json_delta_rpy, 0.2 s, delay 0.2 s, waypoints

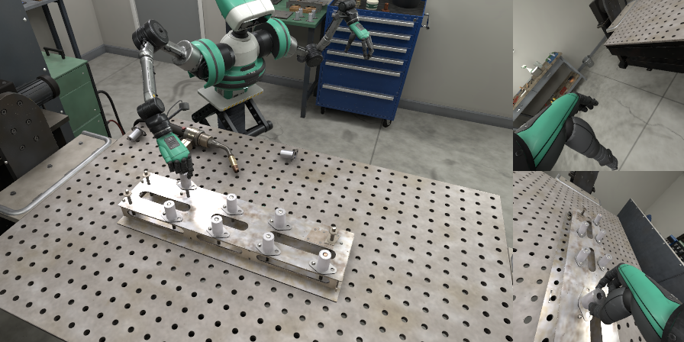R 470 -600 166, 0 5 -100, 100 -5 0, 14, tips 15 28 124, 15 69 125, 6 45 63, -10 43 56, -22 42 51. L 368 468 230, 0 0 -100, -100 0 0, 96, tips 15 12 123, 21 -106 124, 4 -106 125, -13 -107 122, -28 -104 102. Base. Camera 1273 -1040 916, -56 52 -64, 68 73 0

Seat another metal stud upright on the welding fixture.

{"right": {"position": {"x": 0.0, "y": 0.0, "z": -28.0}, "rotation": {"roll": 1.2, "pitch": -0.5, "yaw": 0.0}, "grip": 0.00, "thumb": {"thumb_x": 2.7, "thumb_y": 17.0, "thumb_z": -5.0}, "index": {"index_x": 1.5, "index_y": -16.6, "index_z": -4.0}, "middle": {"middle_x": 0.0, "middle_y": -0.2, "middle_z": 0.6}, "ring": {"ring_x": -0.1, "ring_y": 0.2, "ring_z": -0.2}, "little": {"little_x": 0.3, "little_y": 0.1, "little_z": 0.1}}, "left": {"position": {"x": 0.2, "y": 0.1, "z": 0.1}, "rotation": {"roll": 0.1, "pitch": 0.2, "yaw": 0.0}}, "base": {"forward": -0.3, "left": 0.3, "turn_left": 0.0}}
